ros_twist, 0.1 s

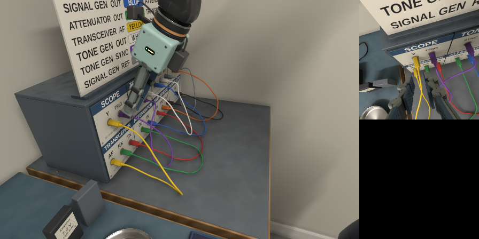R 584 205 226, 48 17 -86, 31 -95 -1, 23. Camera 235 477 440, 54 -67 -51, -79 -62 -3

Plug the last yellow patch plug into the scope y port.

twist: {linear: {x: -0.156, y: -0.195, z: 0.096}, angular: {x: 0.04, y: 0.02, z: 0.00}}
gripper: {position: 0.040}
